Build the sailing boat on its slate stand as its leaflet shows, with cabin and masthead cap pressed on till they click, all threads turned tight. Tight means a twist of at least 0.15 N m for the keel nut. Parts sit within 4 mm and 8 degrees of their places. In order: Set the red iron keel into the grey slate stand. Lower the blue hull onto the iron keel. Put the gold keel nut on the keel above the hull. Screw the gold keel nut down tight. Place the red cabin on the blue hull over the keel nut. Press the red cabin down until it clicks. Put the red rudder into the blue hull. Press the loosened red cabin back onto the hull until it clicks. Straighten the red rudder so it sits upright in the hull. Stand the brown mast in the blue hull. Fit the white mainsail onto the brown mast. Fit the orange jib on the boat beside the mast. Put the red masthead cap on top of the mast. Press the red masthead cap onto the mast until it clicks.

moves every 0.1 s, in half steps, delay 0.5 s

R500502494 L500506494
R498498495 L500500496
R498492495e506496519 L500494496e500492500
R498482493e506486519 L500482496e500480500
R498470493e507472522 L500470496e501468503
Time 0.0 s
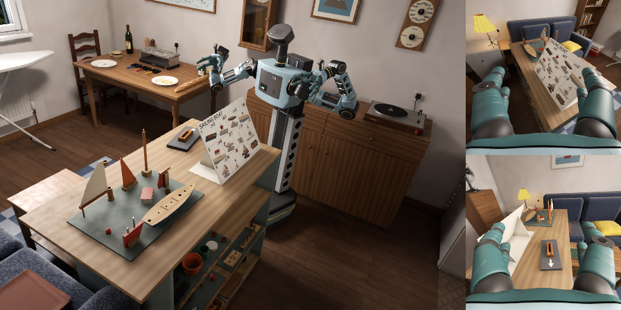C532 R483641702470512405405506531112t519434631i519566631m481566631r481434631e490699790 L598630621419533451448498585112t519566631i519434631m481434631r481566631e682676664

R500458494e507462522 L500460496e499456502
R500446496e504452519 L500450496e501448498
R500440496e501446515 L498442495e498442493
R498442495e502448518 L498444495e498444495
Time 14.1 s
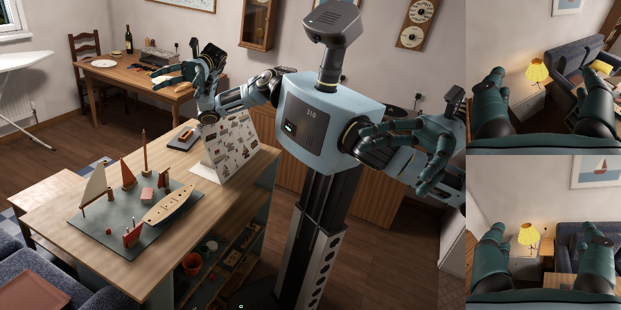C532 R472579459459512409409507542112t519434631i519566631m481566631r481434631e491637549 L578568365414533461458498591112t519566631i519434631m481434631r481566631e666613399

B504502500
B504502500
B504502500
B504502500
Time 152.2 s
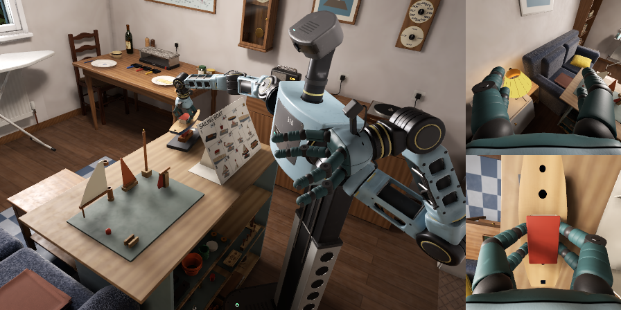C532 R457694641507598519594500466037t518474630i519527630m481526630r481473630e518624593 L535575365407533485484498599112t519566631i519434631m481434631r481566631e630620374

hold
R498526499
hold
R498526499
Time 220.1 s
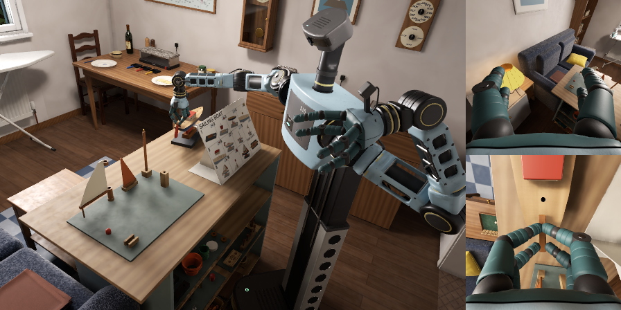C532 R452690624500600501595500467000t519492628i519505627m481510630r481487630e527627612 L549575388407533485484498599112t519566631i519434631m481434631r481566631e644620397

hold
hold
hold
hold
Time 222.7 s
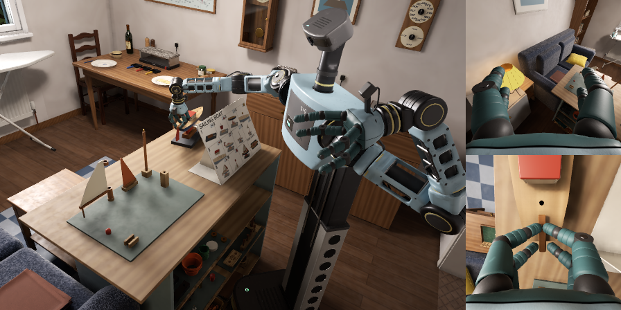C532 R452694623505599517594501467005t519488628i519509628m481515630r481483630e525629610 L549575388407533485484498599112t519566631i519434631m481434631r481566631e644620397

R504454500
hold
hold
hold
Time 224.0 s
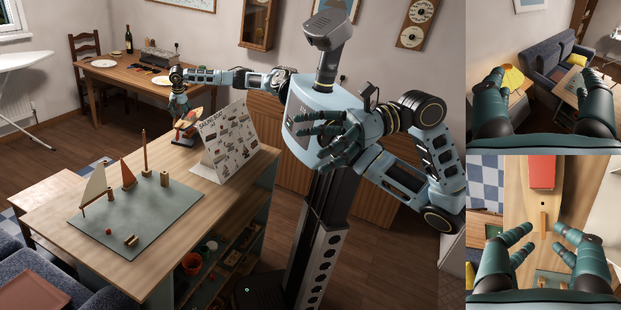C532 R452681623505598517594501467031t519476631i519523631m481523631r481477631e526624612 L549575388407533485484498599112t519566631i519434631m481434631r481566631e644620397

R498496369526458499500
R497498371525458501500
R495500372525458501500e458514448
R493504376526458504500e452498446
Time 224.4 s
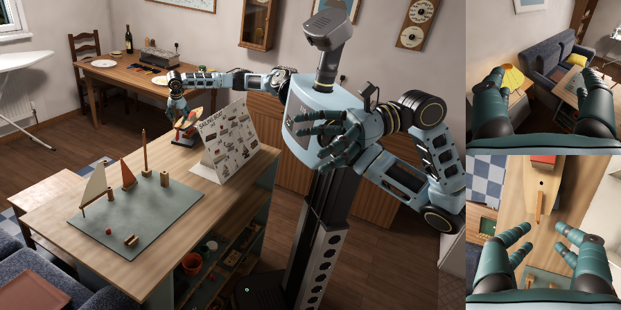C532 R452680606503596529599501486036t519474631i519526631m481526631r481474631e524627609 L549575388407533485484498599112t519566631i519434631m481434631r481566631e644620397

R492504379526458505500e450484445
R489508381525456507500e448476440
R488512384524456509500e448472433
R484516389524458511500e452476428
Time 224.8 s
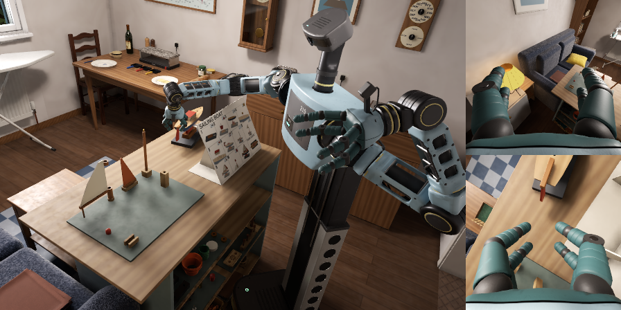C532 R451680585495590543599501510036t519474631i519526631m481526631r481474631e518631602 L549575388407533485484498599112t519566631i519434631m481434631r481566631e644620397

R480520394524458511500e456476424
R473528402523458513500e462484419
R465538412520458514500e471496423
R456552436518462513500
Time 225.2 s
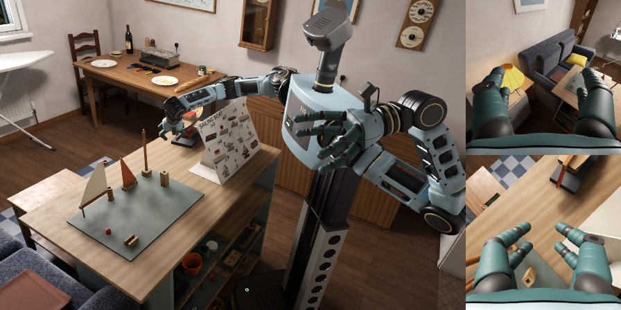C532 R449681565480582553594501534036t519474631i519526631m481526631r481474631e509628592 L549575388407533485484498599112t519566631i519434631m481434631r481566631e644620397

R448562461515468512500
R450560492509476510500
R457552512
R474534518
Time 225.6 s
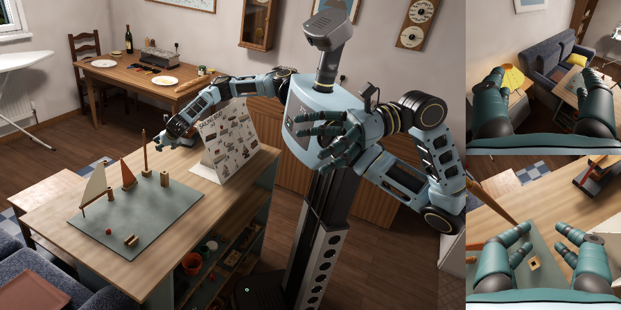C532 R445684547462572558583500555036t519474631i519526631m481526631r481474631e502625579 L549575387407533485484498599112t519566631i519434631m481434631r481566631e644620398

hold
hold
hold
hold
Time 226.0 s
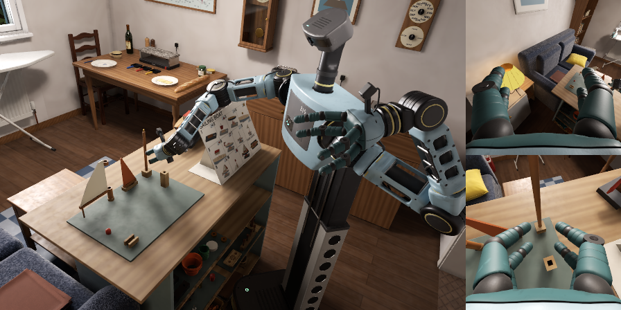C532 R436693541448565556573500569036t519474631i519526631m481526631r481474631e502629571 L549575387407533485484498599112t519566631i519434631m481434631r481566631e644620398

hold
hold
hold
R500500504
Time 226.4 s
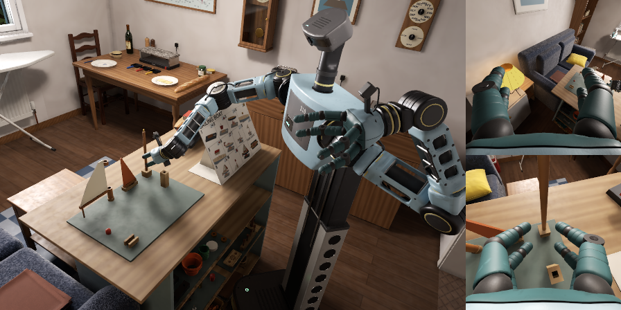C532 R434696542446564555571500570036t519474631i519526631m481526631r481474631e502630571 L549575388407533485484498599112t519566631i519434631m481434631r481566631e644620398

hold
R500500504
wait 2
R494508511
R487518518t500505500i500495500m500496500r500505500
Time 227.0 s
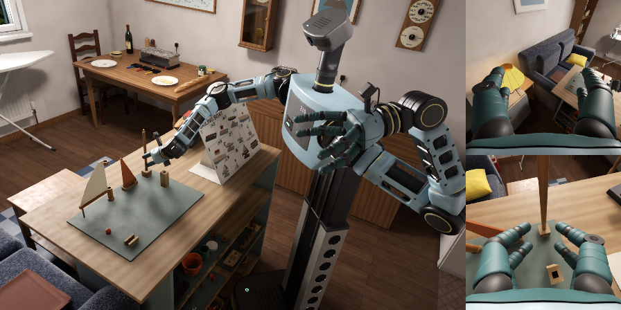C532 R434697543446564555572500570036t519474631i519526631m481526631r481474631e502630571 L549575387407533485484498599112t519566631i519434631m481434631r481566631e644620398

R480526525
R479530528t500505500i500495500m500496500r500505500
R479530528m500496500r500503500
R479528526t500504499i500495499m500496499r500505499
R481524523t500501500i500499500m500498500r500501500
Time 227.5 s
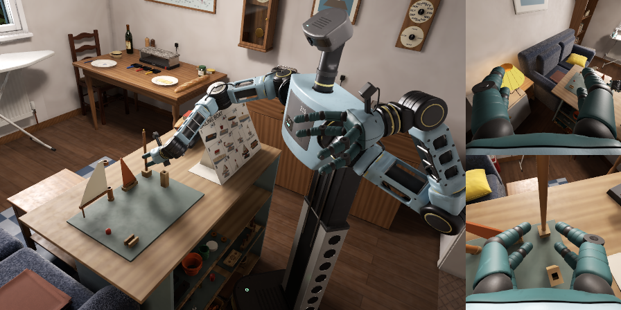C532 R433698544446564555572500570034t519475631i519525631m481526631r481475631e502630571 L549575387407533485484498599112t519566631i519434631m481434631r481566631e644620398

R484520520
R491512514
R496506509
hold
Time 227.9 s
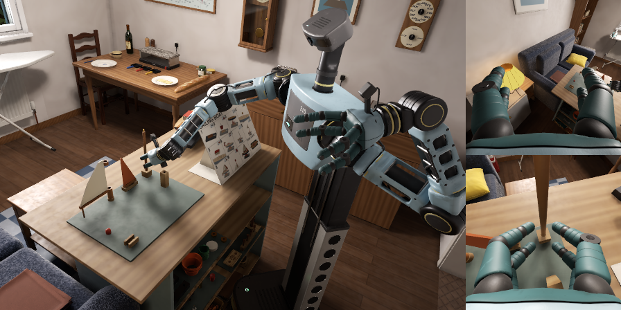C532 R429703548447564555572500570023t519481631i519520631m481521631r481480631e503632570 L549575388407533485484498599112t519566631i519434631m481434631r481566631e644620398

Rt500505500i500495500m500495500r500505500
Rm500491500
Rt500505500i500495500m500496500r500505500
Rt500505500i500495500m500496500r500505500
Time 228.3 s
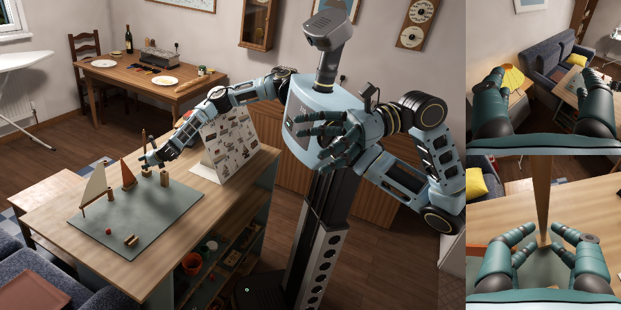C532 R426706550446564555572500570022t519481631i519519631m481520631r481480631e503633569 L549575387407533485484498599112t519566631i519434631m481434631r481566631e644620398

Rt500502499i500497499r500502499
Rt500505498i500492497m500492498r500508497
Rt500509496i500486494m500487495r500513495
Rt500510496i500484493m500486494r500514494
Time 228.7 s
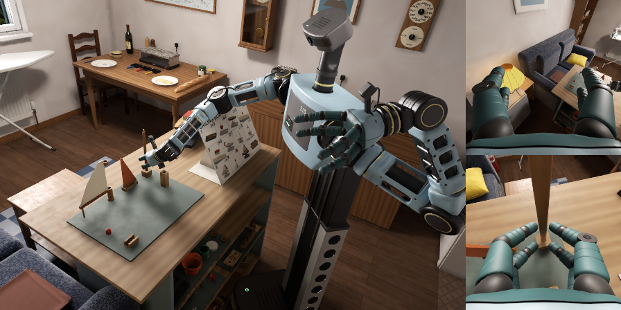C532 R426706550446564555572500570013t519485631i519515631m481514631r481485631e503633569 L549575387407533485484498599112t519566631i519434631m481434631r481566631e644620398

R501498503
R501492503t500510496
R501484503m500491496
R502476501
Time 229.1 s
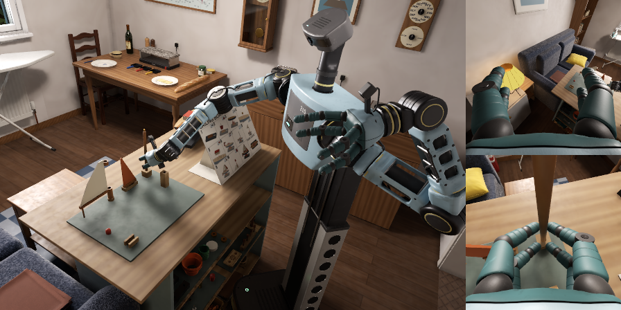C532 R426706550446564555572500570007t519488630i519512630m481507629r481492629e503633569 L549575387407533485484498599112t519566631i519434631m481434631r481566631e644620398

R502470501
R502458501t500508497i500487495m500494497r500506497
R502450501t500505498i500492497m500498499r500501499
R501448503t500504499i500494498m500499500r500500501
